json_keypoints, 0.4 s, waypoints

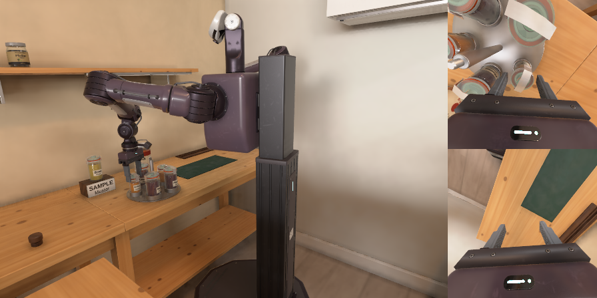R 317 -517 235, 0 0 -100, 93 37 0, 73. L 492 136 89, -1 0 -100, -14 99 0, 61. Base. Camera -410 938 494, 47 -85 -25, -88 -48 -3
{"right": {"points": [317.5, -517.4, 354.8, 274.3, -534.3, 234.8, 360.7, -500.4, 234.7]}, "left": {"points": [493.4, 136.0, 209.2, 486.7, 176.2, 89.2, 497.8, 95.8, 89.1]}, "base": [0.0, 0.0, 0.000]}

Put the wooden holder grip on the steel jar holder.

{"right": {"points": [316.9, -518.0, 354.8, 273.8, -534.8, 234.8, 360.1, -500.9, 234.8]}, "left": {"points": [493.4, 164.3, 277.7, 486.7, 204.6, 157.8, 497.8, 124.2, 157.6]}}
